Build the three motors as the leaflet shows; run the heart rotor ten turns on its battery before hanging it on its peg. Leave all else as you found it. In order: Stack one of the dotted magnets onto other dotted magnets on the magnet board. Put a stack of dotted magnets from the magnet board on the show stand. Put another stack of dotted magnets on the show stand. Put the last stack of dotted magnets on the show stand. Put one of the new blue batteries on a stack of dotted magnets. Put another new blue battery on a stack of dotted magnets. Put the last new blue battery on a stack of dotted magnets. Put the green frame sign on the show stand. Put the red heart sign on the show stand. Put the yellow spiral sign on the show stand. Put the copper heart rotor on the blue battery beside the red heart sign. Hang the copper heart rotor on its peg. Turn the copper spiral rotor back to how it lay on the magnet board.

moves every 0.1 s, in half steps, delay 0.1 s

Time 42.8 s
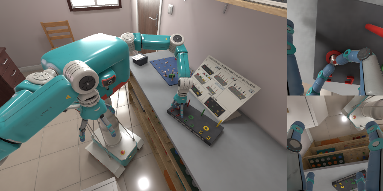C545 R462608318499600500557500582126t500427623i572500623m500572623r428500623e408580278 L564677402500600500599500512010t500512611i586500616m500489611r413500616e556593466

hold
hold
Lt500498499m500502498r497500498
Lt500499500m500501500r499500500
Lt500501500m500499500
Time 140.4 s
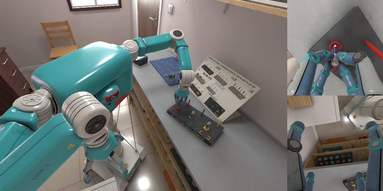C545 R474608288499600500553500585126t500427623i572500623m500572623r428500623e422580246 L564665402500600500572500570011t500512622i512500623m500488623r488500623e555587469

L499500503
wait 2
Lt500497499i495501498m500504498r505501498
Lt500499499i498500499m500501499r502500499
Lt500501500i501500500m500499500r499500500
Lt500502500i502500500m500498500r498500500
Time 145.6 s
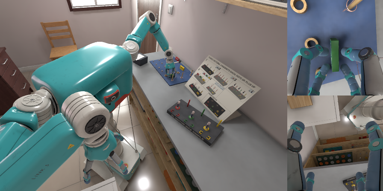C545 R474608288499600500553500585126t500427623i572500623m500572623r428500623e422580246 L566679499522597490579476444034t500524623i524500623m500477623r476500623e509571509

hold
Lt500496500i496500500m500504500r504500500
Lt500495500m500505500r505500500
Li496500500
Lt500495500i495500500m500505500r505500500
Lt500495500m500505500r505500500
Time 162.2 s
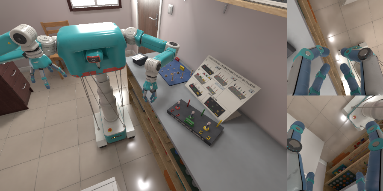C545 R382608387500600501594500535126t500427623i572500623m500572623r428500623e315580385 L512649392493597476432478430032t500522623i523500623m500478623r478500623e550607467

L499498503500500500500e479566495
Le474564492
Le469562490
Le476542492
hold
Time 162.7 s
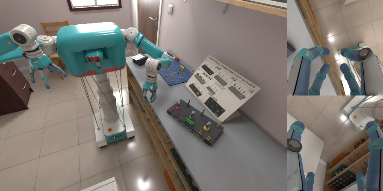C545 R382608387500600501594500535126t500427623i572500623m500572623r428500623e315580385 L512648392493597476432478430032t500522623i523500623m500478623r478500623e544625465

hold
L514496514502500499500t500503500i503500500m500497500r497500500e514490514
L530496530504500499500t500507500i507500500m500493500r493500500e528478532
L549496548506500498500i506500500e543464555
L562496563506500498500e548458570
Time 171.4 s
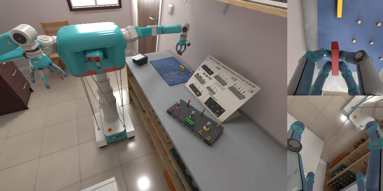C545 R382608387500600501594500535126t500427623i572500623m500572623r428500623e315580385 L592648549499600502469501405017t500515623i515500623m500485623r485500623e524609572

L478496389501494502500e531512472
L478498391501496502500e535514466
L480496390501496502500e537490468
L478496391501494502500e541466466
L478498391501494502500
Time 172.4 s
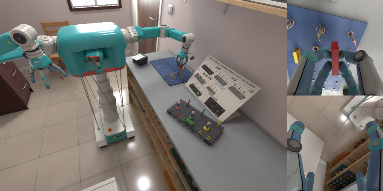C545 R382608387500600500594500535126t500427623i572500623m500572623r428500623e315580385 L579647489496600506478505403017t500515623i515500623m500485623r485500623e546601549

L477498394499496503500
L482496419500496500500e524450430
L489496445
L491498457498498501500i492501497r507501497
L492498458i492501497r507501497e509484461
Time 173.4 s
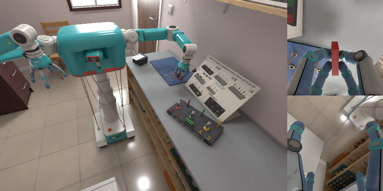C545 R382608387500600500594500535126t500427623i572500623m500572623r428500623e315580385 L571647449494600506485505401017t500515623i515500623m500485623r485500623e558597516

L474496390503496501500i492501497r507501497e499532384
L473496389503496501500i492501497r508501497e492506386
L474496390500496500500i492501497m500507497r507501497e483504387
L474502390500496500500i492502496r508502497e473506389
L476516396502496499500i492502496r508502496e466500391
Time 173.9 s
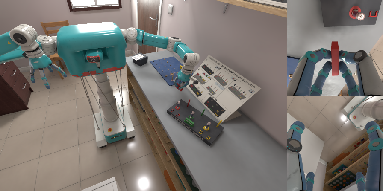C545 R382608387500600500594500535126t500427623i572500623m500572623r428500623e315580385 L565647420493599508489507401017t500515623i515500623m500485623r485500623e557605486

L479534404499496498500i492502496r508502496
L479552412499496498500i492502496r508502496
L484566429500496500500i492502496r507502497
L488566447500498500500i492502496r507502497
L492550467i492502496r507502497
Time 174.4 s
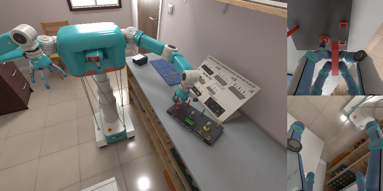C545 R382608387500600501594500535126t500427623i572500623m500572623r428500623e315580385 L559659394492599510493509401017t500515623i515500623m500485623r485500623e545608458

L494530483i492502496r507502496
L498512494i492502496r507502496
Li492502496r507502496
Lt500495498i492502496r507502497
Li492502496r507502497
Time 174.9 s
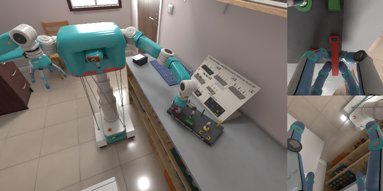C545 R382608387500600501594500535126t500427623i572500623m500572623r428500623e315580385 L558667389492599509493509401017t500515623i515500623m500485623r485500622e540611452

L499500503i492502496r507502497
L499510504497500499500i492502497r508502497
L498518505i492502497r508502497
L499516504497500499500i492502497r508502497
L501510502i492502496r507502497
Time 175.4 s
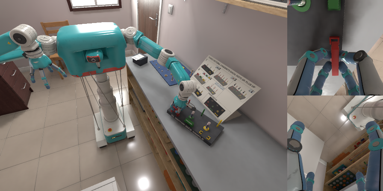C545 R382608387500600501594500535126t500427623i572500623m500572623r428500623e315580385 L558669389492599508493508401017t500515623i515500623m500485623r485500623e540612453

L502504499i492502496r507502497
L502500499497500499500i492502496r507502497
L500500500492500494500i492502496r507502496
L498502505488500489500i492502496r507502497
L496504506488500489500i492502496r507502497
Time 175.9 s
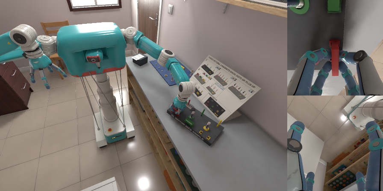C545 R382608387500600501594500535126t500427623i572500623m500572623r428500623e315580385 L559672389495600505493505400017t500515623i515500623m500485623r485500623e541614455

L498504505491500493500i492502496r507502497
L497500503i492502497r507502497
Li492502497r508502497
Li492502497r507502497
Li492502496r507502497
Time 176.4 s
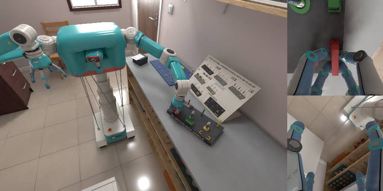C545 R382608387500600501594500535126t500427623i572500623m500572623r428500623e315580385 L558673389501600499493499400017t500515623i515500623m500485623r485500623e545615461

Lt500497499i495501498m500504498r504501498
Lt500499500i499500500m500501500r501500500
Lt500501500i501500500m500499500r499500500
Lt500503500i503500500m500497500r497500500
Lt500504500i504500500m500496500r496500500
Lt500506500i506500500m500494500r494500500
Lt500505500r494500500
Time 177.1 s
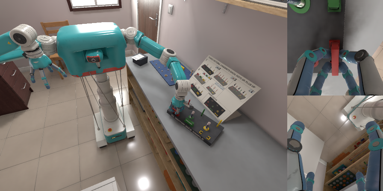C545 R382608387500600501594500535126t500427623i572500623m500572623r428500623e315580385 L558673389500600499493499400022t500518623i518500623m500482623r482500623e545615461

Lr496500500
hold
hold
L501490502
L501474502
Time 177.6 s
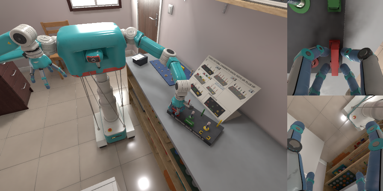C545 R382608387500600501594500535126t500427623i572500623m500572623r428500623e315580385 L558673389500600499493499400032t500523623i523500623m500477623r477500623e545615461

L500456500
L500440500
L500426500
L499420503
L499426503
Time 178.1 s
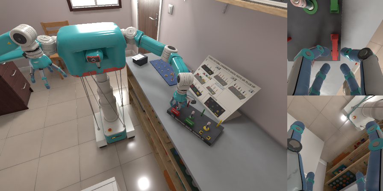C545 R382608387500600501594500535126t500427623i572500623m500572623r428500623e315580385 L558658389500600499493499400032t500523623i523500623m500477623r477500623e547609461

L501446502
L501466502
L500484500
L498494501
hold
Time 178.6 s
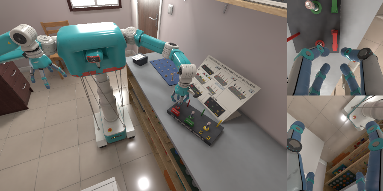C545 R382608387500600501594500535126t500427623i572500623m500572623r428500623e315580385 L558648389500600499493499400032t500523623i523500623m500477623r477500623e547604461

hold
B502500499
B509500497
B521500493
B533500488
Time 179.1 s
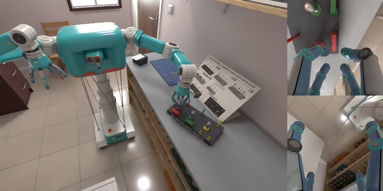C545 R383608385500600500594500535126t500427623i572500623m500572623r428500623e315580383 L559648387501600499493499400032t500523623i523500623m500477623r477500623e548604459

B543499483
B551499480
B557498482
B561497483
B564497485
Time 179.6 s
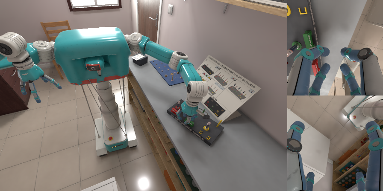C545 R385608361500600500596500528126t500427623i572500623m500572623r428500623e318580366 L561648351500600499486499401032t500523623i523500623m500477623r477500623e554604428

B561496488
B556496490
B550496497
B541495503
B530495507
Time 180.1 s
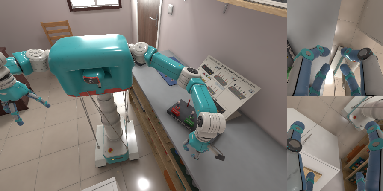C545 R385608335500600501598500520126t500427623i572500623m500572623r428500623e318580345 L560648310500600499478499403032t500523623i523500623m500477623r477500623e560604386

B518495514
hold
hold
hold
hold
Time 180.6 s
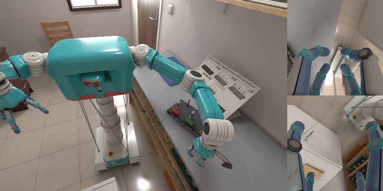C545 R388608328500600501598500521126t500427623i572500623m500572623r428500623e321580336 L563648307500600499479499402032t500523623i523500623m500477623r477500623e562604379

hold
hold
hold
hold
hold
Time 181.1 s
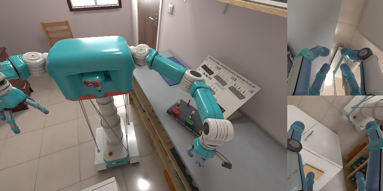C545 R388608328500600501598500522126t500427623i572500623m500572623r428500623e321580335 L563648306500600499479499402032t500523623i523500623m500477623r477500623e562604379

B500500500
B501500505
B505500515
B508500528
R502498499 L503498503 B511501543
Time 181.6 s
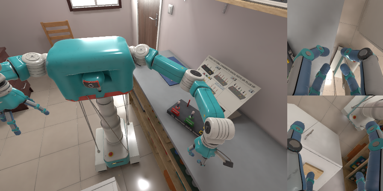C545 R390608326500600501597500524126t500427623i572500623m500572623r428500623e322580333 L565648308500600499482499402032t500523623i523500623m500477623r477500623e562604379

B514503553
B517504561
R502498499 L502500499 B519506566
L501498502 B521508568
R503498501 B521511563
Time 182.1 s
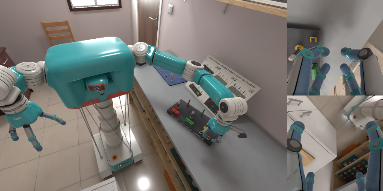C545 R415608309500600501588500547126t500427623i572500623m500572623r428500623e345580303 L590648335501600499506499400032t500523623i523500623m500477623r477500623e569604401

B521514555
B521517549
B520519545
B519521541
B517523532
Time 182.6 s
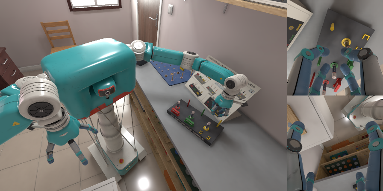C545 R450608297499600501572500570126t500427623i572500623m500572623r428500623e385580271 L610648371501600499534499406032t500523623i523500623m500477623r477500623e571604430

B516525522
L499496498 B514527511
L501498497 B510528500
R496496501 B506529489
hold
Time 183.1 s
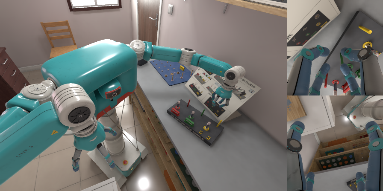C545 R465608294499600501564500577126t500427623i572500623m500572623r428500623e408580259 L616649385501600499544499410032t500523623i523500623m500477623r477500623e570604442

hold
hold
hold
hold
hold
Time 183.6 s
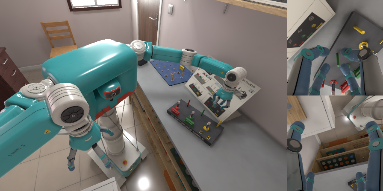C545 R463608294499600500565500576126t500427623i572500623m500572623r428500623e405580260 L615648382501600499542499409032t500523623i523500623m500477623r477500623e571604439

hold
B500500500
Le501492502
Le502480506
Le503470503
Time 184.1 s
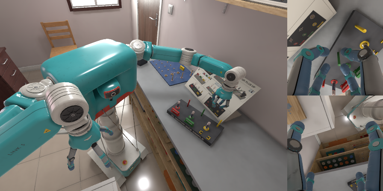C545 R462608295500600500565500576126t500427623i572500623m500572623r428500623e405580261 L615648383501600499542499409032t500523623i523500623m500477623r477500623e571603440

L501498497e503470501
L499494498e500478500
Le500486500
hold
L501498504
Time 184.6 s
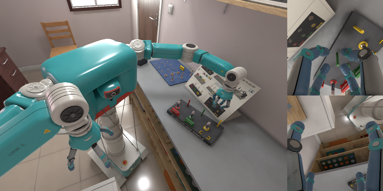C545 R462608295499600500565500576126t500427623i572500623m500572623r428500623e405580260 L615648382501600499542499409032t500523623i523500623m500477623r477500623e572596440

hold
hold
L488496519500502500500t500502500i502500500m500498500r498500500
L479498541500506500500
L468500566500510500500
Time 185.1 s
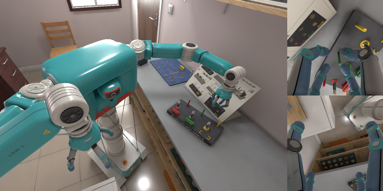C545 R463608294499600500565500576126t500427623i572500623m500572623r428500623e405580260 L614648385501600499541499409033t500523623i523500623m500477623r476500623e572596442

L459500587500512500500
L454498597500514500500
L452498600500516500500
L453498601500516500500
L451500602499514503500
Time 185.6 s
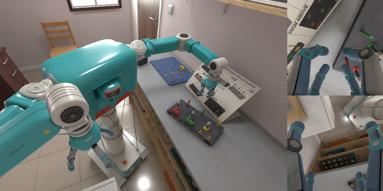C545 R463608294499600500565500576126t500427623i572500623m500572623r428500623e405580260 L602649409502600500529499404036t500524623i524500623m500475623r475500623e567592469

L451500602501514502500
L452498600501516502500
L451500602501516502500
L451500602500514500500
L451500602500514500500
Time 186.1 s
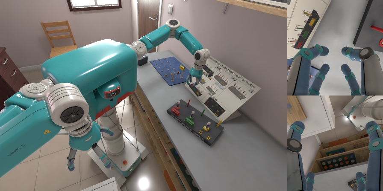C545 R463608294499600500565500576126t500427623i572500623m500572623r428500623e405580260 L589650437501600500515500401036t500525623i525500623m500475623r475500623e552578492

L455498601500516500500
L461500605501516502500e426438526
L470500608501516502500e431450520
L485498609500516500500e443462514
L499498613500516500500
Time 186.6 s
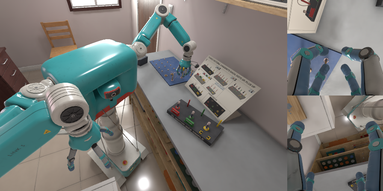C545 R462608294499600500565500576126t500427623i572500623m500572623r428500623e405580260 L578650465500600500500500400036t500525623i525500623m500475623r475500623e531560502

L516500611500516500500
L528500609502516499500
L537502606502516499500
L540506602503516501500
L542518600503516501500
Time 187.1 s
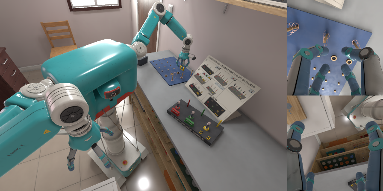C545 R462608294500600500565500576126t500427623i572500623m500572623r428500623e405580260 L585651495501600500486500401036t500525623i525500623m500475623r475500623e525557504

L541530598500516500500
L540544594500516500500
L536552589502514499500
L532554580502512499500
L529552570501512497500
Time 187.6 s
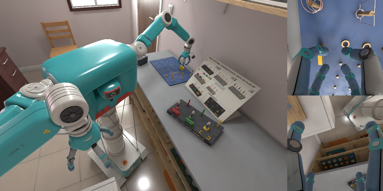C545 R462608294500600500565500576126t500427623i572500623m500572623r428500623e405580260 L595662521500600499472499404036t500525623i525500623m500475623r475500623e536569503

L523540553501510497500
L515524535
L504510518502502499500
hold
hold
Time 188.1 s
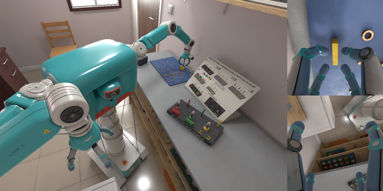C545 R462608294500600500565500576126t500427623i572500623m500572623r428500623e405580260 L600670531501600500467500406036t500525623i525500623m500475623r475500623e546581499

L500498500
hold
L500500500
L497508503
L494518506
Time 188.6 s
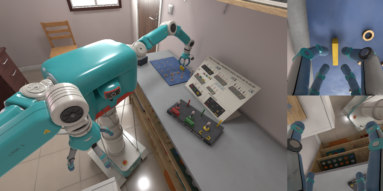C545 R462608294500600500565500576126t500427623i572500623m500572623r428500623e405580260 L600671531501600500467500406036t500525623i525500623m500475623r475500623e546581499

L496526506
L498526505500498500500
L497522503
L496516501
L498508501
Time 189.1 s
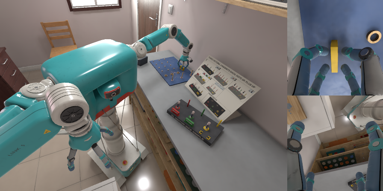C545 R462608294499600500565500576126t500427623i572500623m500572623r428500623e405580260 L599677532500600500468500405036t500525623i525500623m500475623r475500623e548585499

L500502500
hold
Lt500495500i495500500m500505500r504500500
Li494500500r505500500
Lt500495500m500506500
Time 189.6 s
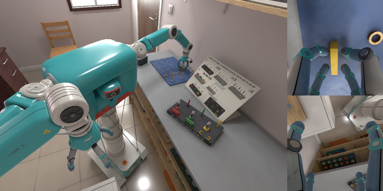C545 R462608294499600500565500576126t500427623i572500623m500572623r428500623e405580260 L599678532500600500468500405032t500522623i523500624m500477623r477500623e548586498

Lt500494500i494500500m500506500r505500500
Lt500495500i494500500m500506500r505500500
Lt500495500i494500500m500506500r505500500
Lt500498500i498500500m500506500r505500500
Lt500498499i497500498m500503499r501500499
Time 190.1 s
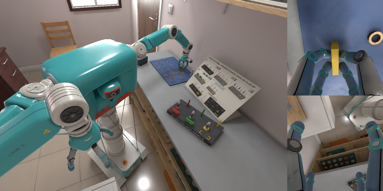C545 R462608294499600500565500576126t500427623i572500623m500572623r428500623e405580260 L599678532501600500468500405019t500516624i516500624m500484624r483500623e548586498

Lt500495497i491500496m500507496r506500497
Lt500493496i488500494m500510494r508500495
Li490500495m500509495
Li491500496m500508496r508500497
hold
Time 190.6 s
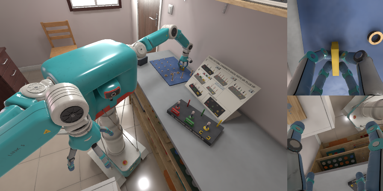C545 R462608294499600500565500576126t500427623i572500623m500572623r428500623e405580260 L599678532501600500468500405016t500515623i515500623m500486623r484500622e548586498

hold
L499482498
L496466495
L488450483
L480438467500498500500
